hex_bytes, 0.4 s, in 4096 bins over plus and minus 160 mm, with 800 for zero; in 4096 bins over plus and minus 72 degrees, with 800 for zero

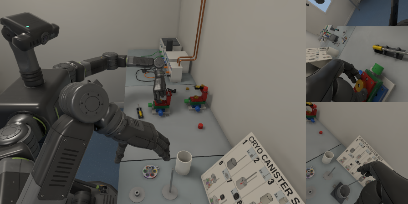R -25 388 320, 0 100 0, 96 0 27, 96, tips 15 -12 123, 21 106 124, 4 106 125, -13 107 122, -28 104 102. L 54 662 983, 24 97 -5, 23 0 97, 26, tips 24 -28 123, 23 -70 125, 5 -68 124, -9 -40 60, -21 -41 55. Base. Camera 746, 1 57 82, 100 -2 0

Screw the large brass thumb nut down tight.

7FA8008028008008000008008008008008008008008008008008008008008008008147F48056EF8073CFB6879481B81480F80E80780D7FC80D8028008597F380D846800800800
